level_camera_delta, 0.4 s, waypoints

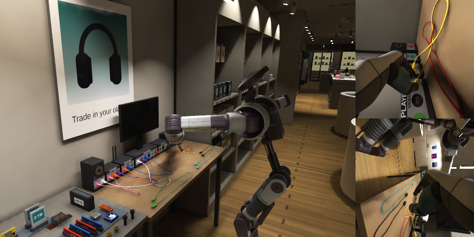R 422 697 2187, -75 66 -8, 0 -12 -99, 16, tips 21 33 153, 23 84 155, 9 54 92. L -73 777 2133, -66 61 45, -46 16 -87, 2, tips 19 -41 153, 25 -71 155, 9 -56 79. Base. Camera 835, 0 24 97, 100 -1 0

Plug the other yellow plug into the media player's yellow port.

R499500500500500500501t500500500i500500500m500500500 L500500503499501500498t504478493i502520493m500501500 B500500500
